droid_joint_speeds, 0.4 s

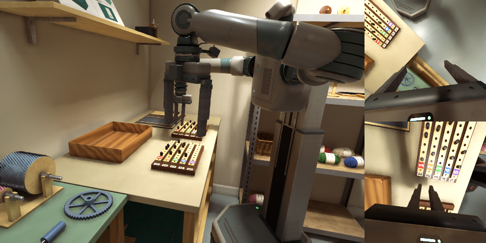R joints 89 44 -102 121 82 -79 10, 507 -200 888, 0 0 -100, -92 38 0, 25. L joints 97 62 -85 92 -86 101 -119, 603 459 1065, 0 -1 -100, -50 87 0, 128. Torso joints 712. Base. Camera 708 1022 1229, -17 -95 -26, -99 16 5

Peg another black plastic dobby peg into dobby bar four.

[0.01, 0.55, -0.01, -0.03, 0.01, 0.01, -0.58, 0.81, 0.00, 0.00, 0.00, 0.00, 0.00, 0.00, 0.00, 0.00, 0.000, 0.000, 0.000, 0.000]
